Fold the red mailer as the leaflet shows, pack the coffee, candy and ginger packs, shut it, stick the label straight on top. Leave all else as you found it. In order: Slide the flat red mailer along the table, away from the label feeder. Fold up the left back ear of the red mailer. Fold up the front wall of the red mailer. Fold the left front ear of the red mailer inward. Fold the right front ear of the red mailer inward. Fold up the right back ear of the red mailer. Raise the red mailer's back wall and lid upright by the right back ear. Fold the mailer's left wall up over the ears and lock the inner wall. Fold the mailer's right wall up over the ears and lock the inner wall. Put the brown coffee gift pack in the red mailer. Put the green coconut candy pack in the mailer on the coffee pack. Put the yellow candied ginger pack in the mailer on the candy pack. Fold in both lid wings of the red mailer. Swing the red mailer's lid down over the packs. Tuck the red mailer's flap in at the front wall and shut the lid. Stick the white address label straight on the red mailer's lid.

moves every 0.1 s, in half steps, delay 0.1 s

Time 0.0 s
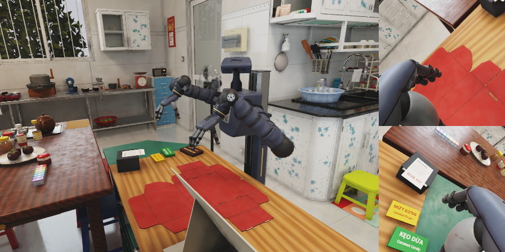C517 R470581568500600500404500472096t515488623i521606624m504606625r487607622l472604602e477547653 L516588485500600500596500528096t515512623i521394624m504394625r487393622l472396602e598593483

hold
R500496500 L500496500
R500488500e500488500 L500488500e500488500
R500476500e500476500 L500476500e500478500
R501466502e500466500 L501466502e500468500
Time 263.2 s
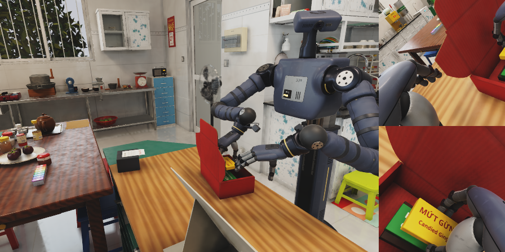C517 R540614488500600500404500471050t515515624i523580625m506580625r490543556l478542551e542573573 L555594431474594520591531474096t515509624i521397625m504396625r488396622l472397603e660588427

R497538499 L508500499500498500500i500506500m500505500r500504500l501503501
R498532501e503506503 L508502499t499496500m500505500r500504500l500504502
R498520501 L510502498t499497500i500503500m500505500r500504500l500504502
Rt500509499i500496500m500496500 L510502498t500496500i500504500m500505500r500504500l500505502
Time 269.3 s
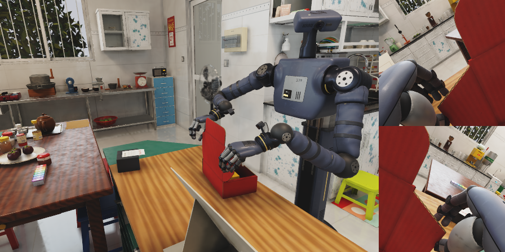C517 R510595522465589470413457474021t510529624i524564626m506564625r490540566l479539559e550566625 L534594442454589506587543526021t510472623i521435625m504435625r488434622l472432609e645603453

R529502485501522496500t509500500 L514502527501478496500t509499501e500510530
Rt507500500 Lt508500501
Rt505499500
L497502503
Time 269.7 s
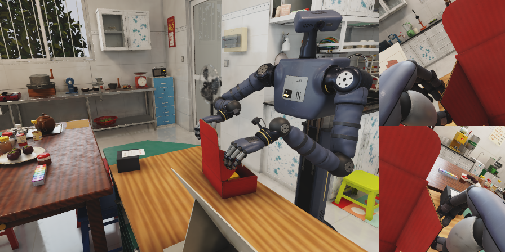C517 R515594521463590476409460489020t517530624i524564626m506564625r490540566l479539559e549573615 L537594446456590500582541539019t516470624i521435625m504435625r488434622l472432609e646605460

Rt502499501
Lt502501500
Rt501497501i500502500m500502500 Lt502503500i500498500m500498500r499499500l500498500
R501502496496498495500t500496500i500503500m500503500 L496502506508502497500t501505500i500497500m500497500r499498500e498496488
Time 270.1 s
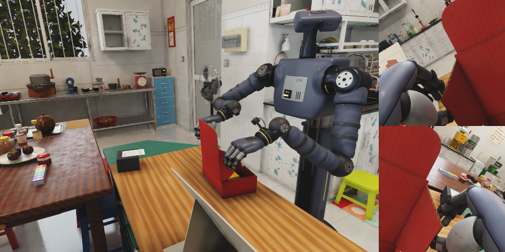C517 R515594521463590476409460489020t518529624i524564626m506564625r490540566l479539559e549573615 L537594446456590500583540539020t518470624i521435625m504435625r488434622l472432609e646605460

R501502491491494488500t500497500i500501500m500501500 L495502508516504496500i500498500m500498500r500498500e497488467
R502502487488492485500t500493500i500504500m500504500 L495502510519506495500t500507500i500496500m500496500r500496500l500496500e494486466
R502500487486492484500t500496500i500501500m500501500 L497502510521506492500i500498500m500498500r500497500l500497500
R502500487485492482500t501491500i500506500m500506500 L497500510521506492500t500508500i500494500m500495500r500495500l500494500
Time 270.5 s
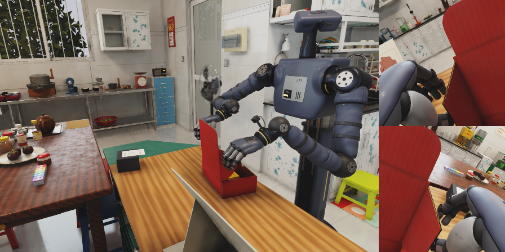C517 R516595519470591470407465488027t516525625i524567626m506567625r490540566l479539559e549572617 L537594448458590509585535540028t517475624i521433625m504432625r488432622l472430609e645603455

R500500487486492484500t501496500i500502500m500502500 L495500510521506494500t500505500i500497500m500498500r500498500l500498500
R502500487488490483500t501491499i500507500m500507500 L496498512519508493500t500509500i500494500m500494500r500494500l500494500
R503498486490488484500t502496500i500502500m500502500 L496498512518510491500t501505500i500498500m500497500r500497500l500498500
R502498482493484488500t502491499i500507500m500507500 L493498515512516491500t502509500i500494500m500494500r500494500l500494500
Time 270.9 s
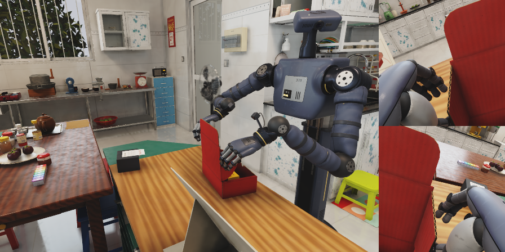C517 R516595516484590459404476484039t514518624i524572626m506572625r490540566l479539559e550570620 L536595451464590525588524540040t514482624i521427625m504428625r487427622l472425609e642602453

R501498478498478490500t503495500i500503500m500503500e485478501 L490498519507522491500t503505500i500497500m500497500r500497500l500497500
R501498478503474490500t503492500i500506500m500506500 L490498519504526492500t503507500i500495500m500495500r500495500l500495500
R501498478504472492500t504495500 L490498519500528494500t504504500
R504498477505468496500t504497500 L492498520498532494500t504502500
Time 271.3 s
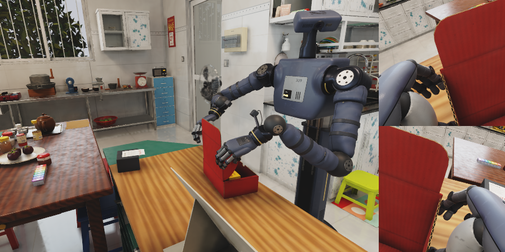C517 R517595512499590457406484470052t514510624i524577626m506578625r490540566l479539559e547566620 L535594455475590535595516528053t514490624i521422625m504422625r487422622l472420609e637599449

R507498478504464499500t504500500 L493498522496536495500t504499501
R506498481504464499500t504502501 L494498519497536497500t504498501
R505500485504464501500t504503501 L495500517497536499500t504497501
R511502490500464506500t504504501 L505502515497536503500t503496500
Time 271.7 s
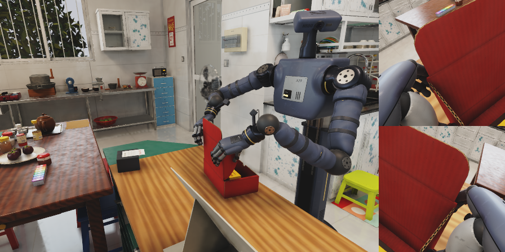C517 R519595507511592461417487446058t515508624i524580626m506580625r490540566l479539559e544562619 L533594459487592538599513502057t515492624i521420625m504420625r487419622l472418609e632594444

R520504497495466510500t503505500 L516504513498534511500t503495500
R532512505493470515500t503506500 L529512515498530518500
R540522511488476519500t502507500 L539520513500524523500t502495500
R544534516480484522500t501506500 L546534511504516528500t502495500
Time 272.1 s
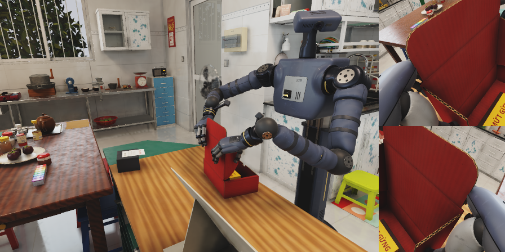C517 R522596506514592463434480427056t517510624i524580626m506580625r490540566l479539559e544560622 L536595462491592539595520477054t516490625i521420625m504420625r487419622l472418609e633593442

R543544518474490522500t501505500 L548546508508510533500t501496500
R539548520472492523500t500504500 L544550505510506535500t501496500
R532548518472492523500 L535550502512508534500e568532546
R522546513480490520500t499502500i500497500 L523546500506512528500t500498500
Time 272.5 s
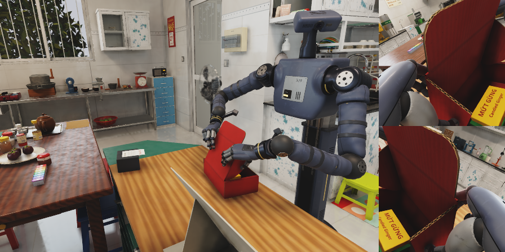C517 R531603510503585448447458427052t517514624i524582626m506580625r490540566l479539559e555566631 L545603464473585545585542469052t516486625i521418625m504420625r487419622l472418609e650601447

R512542510494486517500 L514542497496516518500
R504530501508484510500t500501500i499496499 L506530498489516504500i500503500
R500518494521486499500t500501500i499495499 L499518503483514489500
R497516491528488494500t500499500i499495499 L494516507482512479500t499503500i500504500
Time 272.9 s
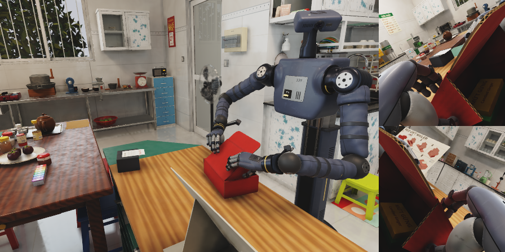C517 R534610511498582442460446426051t515516624i524583625m506580625r490540566l479539559e559568634 L549610464466582547575554460049t517483624i521418625m504420625r487419622l472418609e654602450

R496516489529488492500t501497500i500497500m500501500 L490514508481512477500t498505500m500499500r500499500l500499500
R495506493523490494500t500495501e447436471 L493506505485510482500t498508500i501501500r500498500l500498500
R494494500t500495501 L497494499493506492500t497507500i501501500r500499500l500499500
R496482506504496499500t500493501i501500501m500502500 L501482496t498508500i501498500m500498500r500498500l501498500
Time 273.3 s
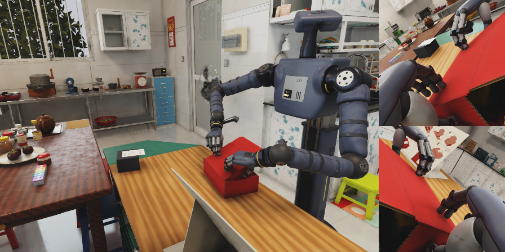C517 R534611510506590457466462414050t516515624i523580625m506581625r490540566l479539559e546554628 L548611465482591538576538448050t516485624i521420625m504419625r487419622l472417609e648599444

R498472507t500497500i501502501 L502472495500502500500t499503500i500498500
R499478504 L501476497t500501500i500498500
R499492503501500502500t500501499i500501500 Lt501499500i500498500
Ri500501500
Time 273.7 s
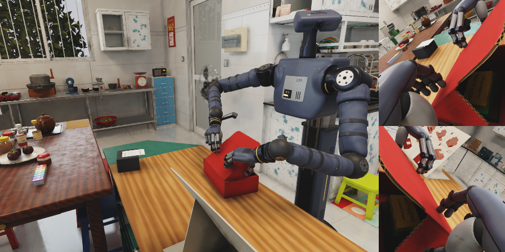C517 R534607511507591459467463413058t515510625i524582626m506583625r490540566l479539559e544549628 L548607464483591538576537446058t514491624i522418625m504417625r487417622l473415609e646597442

Li499499500
L502500499
hold
hold
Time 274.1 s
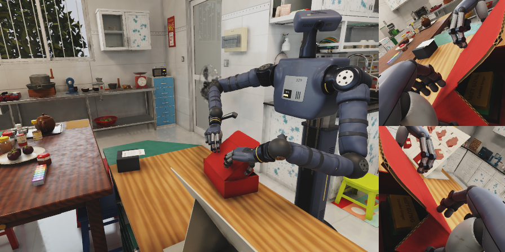C517 R533607512506591459467463413057t515511624i524583626m506583625r490540566l479539559e544549628 L548607464483591538576537446058t515490624i521417625m504417625r487417622l473415609e646597442

R501498497 L502498499
hold
hold
hold
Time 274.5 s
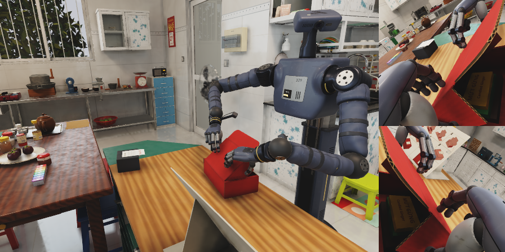C517 R533607511506591459467463413057t515511624i524583626m506583625r490540566l479539559e544549628 L548606464483591538576537446058t515490624i521417625m504417625r487417622l473415609e647597442

L509490495496494501500t500502500i500498500m500497500r500497500l500497500
Ri500500499 L519482489494488500500t500503500i500496500m500496500r500496500l500496500
L524478485491484499500t500505500i500495500m500494500r500495500l500498500
Ri499500499 L522476484491484499500t500503500m500497500l500498499
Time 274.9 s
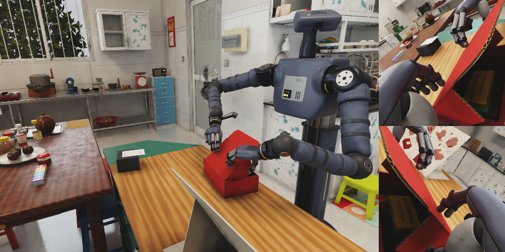C517 R534607511507591459467463413057t515511624i524583625m506583625r490540566l479539559e544549628 L551604462481592534579535450062t515492624i521414625m504414625r487414622l473411609e649597441

L522476484493484498500t500505500i500495500m500495500r500495500l500496498
R500500500 L522476485493486498500i500497500m500497500
Ri500500501 L523476492491486499500t500506500i500495500m500494500r500494500l499493498
L523474498491486499500t500503500i500497500m500497500r500497500
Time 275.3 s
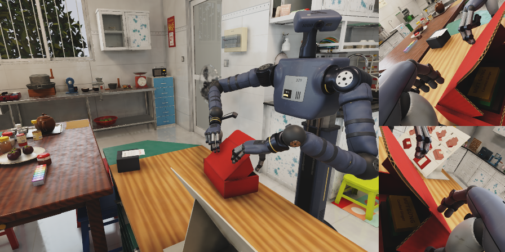C517 R534607511507591459467463413057t515511624i523583625m506583625r490540566l479539559e544549628 L556599458478594526585531457072t515497624i521409625m504409625r487409622l473411609e655597439

L526468507490492495500t500506500i500494500m500494500r500494500l499493497
L528464518486498490500t500503500i500497500m500497500r500497500
Ri501499500 L531458531484502487500t500506500i500494500m500494500r500494500l500493497e475488484
R496496501498498501500t500497500i501502500m500503500 L532454541484502487500t500503500i500497500m500497500r500497500
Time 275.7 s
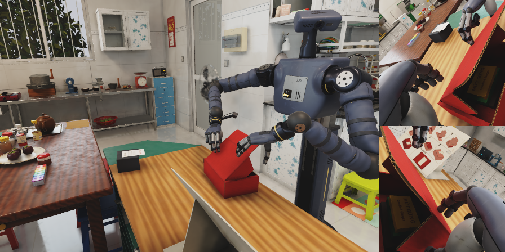C517 R534607511506591459467463413057t515511624i523583626m506583625r490540566l479539559e544549628 L562592461482597516588524459083t515502624i521404625m504404625r487403622l473406607e657595437

R479470501490498508500i501503500 L527458552484504487500t500506500i500494500m500494500r500494500l499493497
R460448500486498514500t500496500i500504500m500504500 L518466555484504487500t500503500i500497500m500497500r500497500
R455456493490492512500m500502500 L503478556488502490500t500505499i500496499m500495500r500495499l500496498
R458478485496488508500 L490490555493500494500
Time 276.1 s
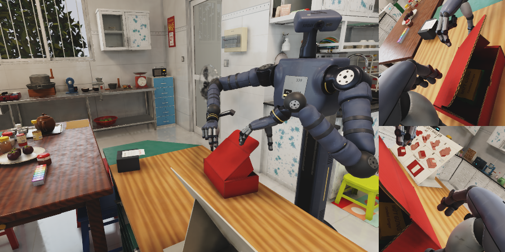C517 R528599511502588453472455415064t515508624i524586626m506586625r490540566l479539559e544546630 L567584471491599505589510455095t515508624i521397625m504398625r487398622l472399604e647592434

R461492480500486506500 L483498553496500495500t500503499i500498499m500496500r500496500l500497498
R463502480506484504500 L480500556499498496500
R461506480511484502500e459394404 L481500558
R460506478513484502500e471416402 L481502558500498500500i501495498r501501500
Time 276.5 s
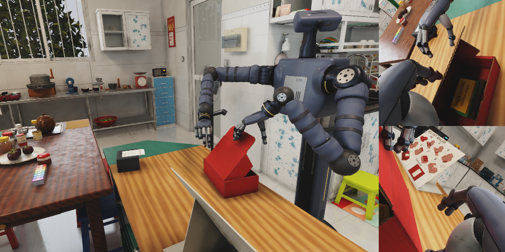C517 R520598507504589454483456412065t515507624i524587626m506587625r490540566l479539559e535526618 L563583483495600502590506456096t515511623i521399626m504394625r487393622l473398603e635591438

R460514468516478503500e477430379 L488514562499496496500r501500500
R454520455520472503500e482454364 L501530566497494491500
R459524447522470503500e489488376 L516550556496494489500i500495498r500499500
R474530446522470501500e495514393 L527568544494496489500i500495498
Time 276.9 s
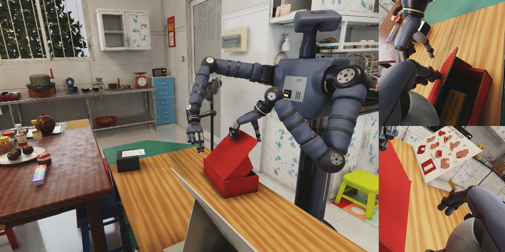C517 R510602499509594467501467406065t515507624i524587626m506587625r490540566l479539559e530511592 L562588496499600500591501459096t515512623i521398625m504394625r488393622l473398604e628593446

R493544451517474500500e496540414 L527574526494498489500i501494498
R509556454511478500500e498560435 L517570513496500489500i501494498
R518572457506480500500e500580453 L508548504
R526580461504482501500e503588463 L503520501e511506500
